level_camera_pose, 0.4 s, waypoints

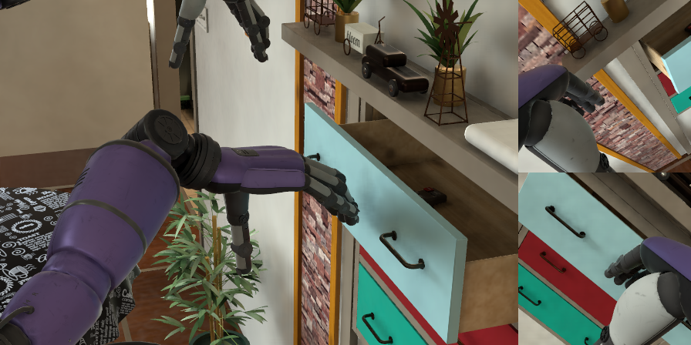R 49 672 1296, 33 93 14, 85 -36 38, 168, tips 26 -19 216, 37 182 218, 7 183 219, -22 184 213, -49 181 180. L -97 473 1802, 0 100 0, -96 0 -28, 168, tips 26 18 216, 37 -182 218, 7 -183 219, -22 -184 213, -49 -181 180. Camera 702, 0 39 92, 100 1 0
R512668574533593514585464538168t500500500i500500500m500500500r500500500l500500500 L476618700500600500404500472168t500500500i500500500m500500500r500500500l500500500

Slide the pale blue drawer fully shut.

R522668578537591517583460538168
